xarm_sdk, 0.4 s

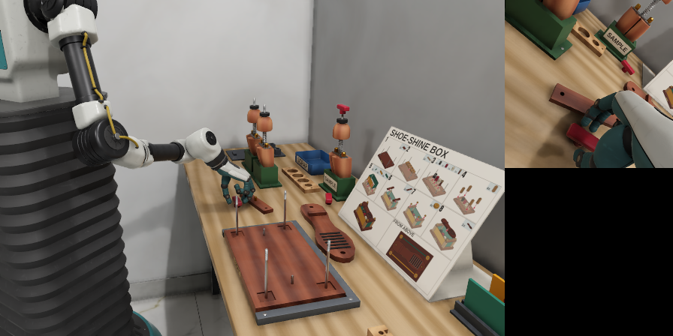R 334 -427 26, -1 0 -100, 75 -66 -1, 32, tips 15 23 125, 24 70 125, 6 70 126, -10 40 66, -22 39 59. Base. Camera -636 -1089 536, 80 50 -33, 53 -85 -1
arm.set_servo_cartesian([333.7, -427.5, 26.0, -179.7, 0.1, 49.0])
arm.set_gripper_position(287)
arm.move_thumb(15.2, 22.8, 124.6)
arm.move_index(23.8, 70.4, 125.2)
arm.move_middle(6.1, 70.0, 125.6)
arm.move_ring(-9.8, 39.9, 66.5)
arm.move_little(-21.6, 39.0, 59.3)
base.move(0.0, 0.0, 0.0)

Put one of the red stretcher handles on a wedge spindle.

arm.set_servo_cartesian([333.7, -427.5, 26.3, -179.7, 0.1, 49.0])
arm.set_gripper_position(14)
arm.move_thumb(15.2, 35.8, 124.6)
arm.move_index(23.9, 57.2, 125.5)
arm.move_middle(6.2, 59.5, 125.9)
arm.move_ring(-9.7, 39.9, 65.9)
arm.move_little(-21.3, 39.3, 59.5)
base.move(-0.1, 0.0, 0.0)
